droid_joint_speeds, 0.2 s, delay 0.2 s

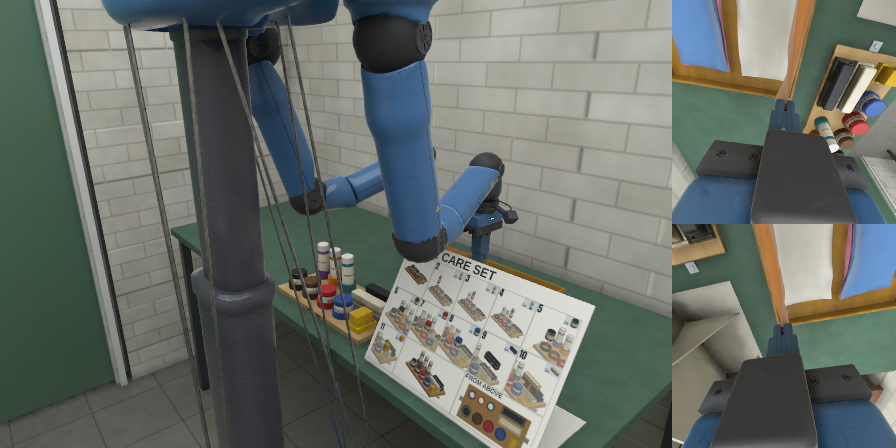R joints -16 11 98 0 -109 -74, 479 -101 187, -1 0 -100, 100 0 -1, 2. L joints -16 10 99 0 -109 -74, 480 102 188, 0 0 -100, -100 0 0, 2. Torso joints 829. Base. Camera -450 -793 680, 55 76 -33, 80 -59 -3

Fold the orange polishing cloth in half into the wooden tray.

[0.01, -0.02, -0.22, 0.01, 0.16, -0.05, 1.00, -0.02, 0.02, -0.28, 0.01, 0.13, 0.06, 1.00, 0.000, 0.000, 0.000, 0.00]
